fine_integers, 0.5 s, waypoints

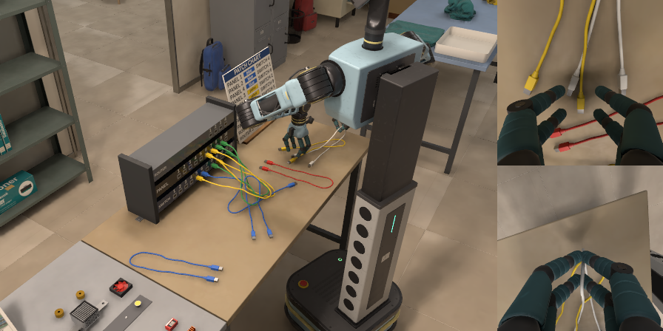R 324 -240 57, 0 0 -100, -100 -3 0, 0, tips 19 -3 131, 19 8 132, -19 5 131, -19 -4 131. L 329 33 50, 0 1 -100, -100 -8 0, 39, tips 18 27 131, 19 -27 131, -19 -27 131, -19 27 131. Base. Camera -889 1259 1219, 63 -50 -59, -62 -78 0
32381,-24018,5717,-22531,21866,18,0,1907,-297,13130,1857,774,13176,-1857,453,13136,-1857,-443,13130,32919,3337,4996,-23025,21299,138,3858,1844,2729,13098,1857,-2749,13139,-1857,-2741,13099,-1857,2730,13120,0,0,0

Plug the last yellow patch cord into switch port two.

32366,-23960,5716,-22534,21866,21,0,1870,2935,10656,1857,-3691,9153,-1857,-3694,9268,-1857,3700,9264,32879,2770,4447,-23120,21270,-9,3797,1844,2331,13097,1857,-2944,13142,-1857,-2335,13101,-1857,2341,13123,8,7,-4
